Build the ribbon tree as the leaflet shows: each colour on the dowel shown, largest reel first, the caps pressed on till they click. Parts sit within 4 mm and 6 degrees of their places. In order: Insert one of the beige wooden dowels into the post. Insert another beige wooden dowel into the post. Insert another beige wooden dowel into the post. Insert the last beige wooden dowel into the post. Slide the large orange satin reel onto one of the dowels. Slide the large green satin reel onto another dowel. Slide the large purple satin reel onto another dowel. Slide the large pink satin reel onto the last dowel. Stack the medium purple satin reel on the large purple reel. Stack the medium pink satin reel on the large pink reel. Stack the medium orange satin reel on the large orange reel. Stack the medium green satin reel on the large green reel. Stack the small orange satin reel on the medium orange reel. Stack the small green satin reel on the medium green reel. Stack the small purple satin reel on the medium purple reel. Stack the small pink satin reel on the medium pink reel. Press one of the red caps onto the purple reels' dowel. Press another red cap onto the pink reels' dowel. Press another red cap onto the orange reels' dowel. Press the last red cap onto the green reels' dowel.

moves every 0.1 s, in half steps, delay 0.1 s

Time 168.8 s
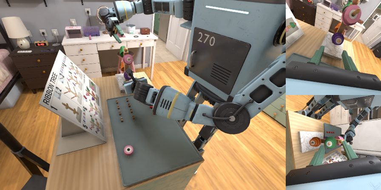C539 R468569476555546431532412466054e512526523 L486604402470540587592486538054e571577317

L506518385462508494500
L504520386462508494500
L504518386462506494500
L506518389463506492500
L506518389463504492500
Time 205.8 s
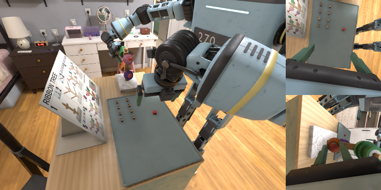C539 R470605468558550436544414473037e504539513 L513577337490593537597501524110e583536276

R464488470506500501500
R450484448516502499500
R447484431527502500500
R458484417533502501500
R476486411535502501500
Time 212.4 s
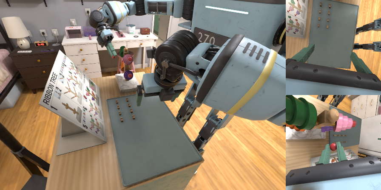C539 R461579438547573450546432443020e499526510 L513577337490593537597501524110e583536276

R497476600465496490500
R505482599465498492500
R515488593473498494500
R520496586480498496500
R521502566
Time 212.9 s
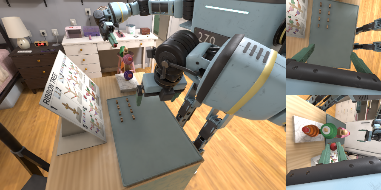C539 R462574465553552433542415467020e507528519 L513577338490593537597501524110e583536276

R517504545497500497500
R510502521
hold
hold
hold
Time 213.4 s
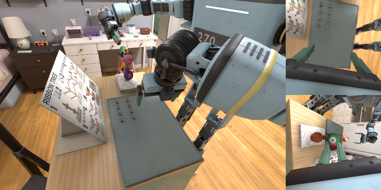C539 R465574473553549431540414469020e509527521 L513577337490593537597501524110e583536276

R506504499
R515508499
R519510498
R517510496
R513510495
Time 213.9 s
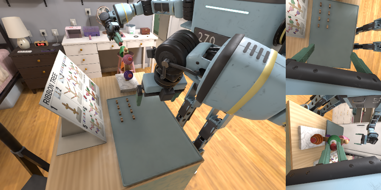C539 R468576472553549431541414469020e512527523 L513577337490593537597501524110e583536276

R510508494
R506506491
R504506489
R503506488
R503506488
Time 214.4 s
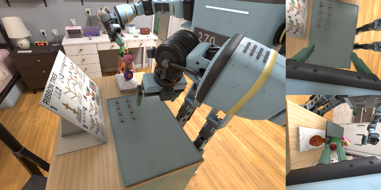C539 R470578470553549431540414469020e512527523 L513577337490593537597501524110e583536276

hold
hold
hold
R501502496
R504504491
R505508485
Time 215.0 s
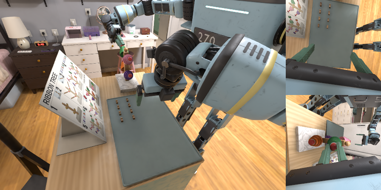C539 R470579468553549431540414469020e512527523 L513577337490593537597501524110e583536276

R505508485
R506508483
R505508485500500502500
hold
R505506487500500500500
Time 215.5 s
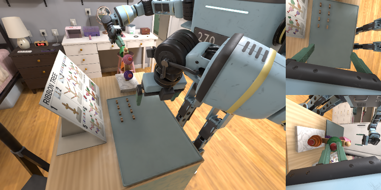C539 R471579468553549431541414470020e513527524 L513577338490593537597501524110e583536276

hold
R501502494
R500500500500500500517
R500498502
hold
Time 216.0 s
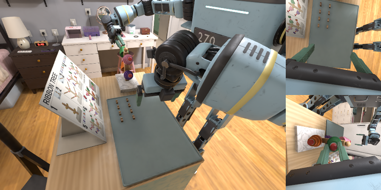C539 R471579467553549431541414470037e513527523 L513577337490592537597501524110e583536276

hold
R499498504
R495488515
R490476528500500500540
R488464538498500500540
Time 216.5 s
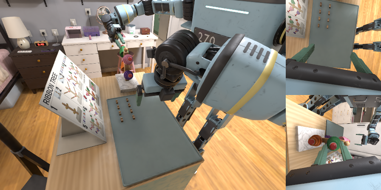C539 R470576471553549431541414470037e513527524 L513577337490593537597501524110e583536276

R485458540498500500540
R489462534500500500540
R493474523502500500540
R497486512502500500540
R500494502500500498540
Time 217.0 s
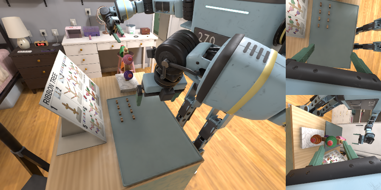C539 R467568479552550431541414469070e514525524 L513577337490593537597501524110e583536276

R500500500500500498540
hold
hold
hold
hold
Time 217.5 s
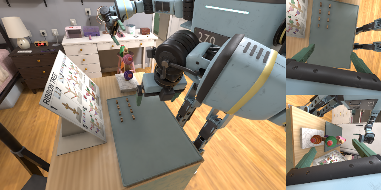C539 R467568479553549431540414469110e513526524 L513577337490593537597501524110e583536276

hold
hold
hold
hold
hold
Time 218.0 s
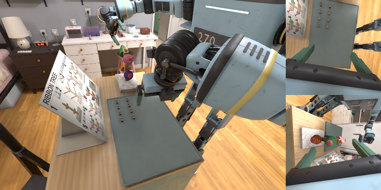C539 R467568479553549431540414469110e513526524 L513577337490593537597501524110e583536276

hold
hold
hold
hold
hold
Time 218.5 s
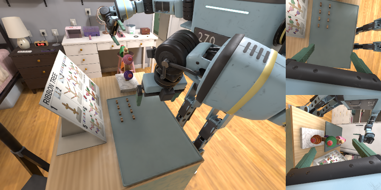C539 R467568479553549431540414469110e513526524 L513577337490593537597501524110e583536276

done
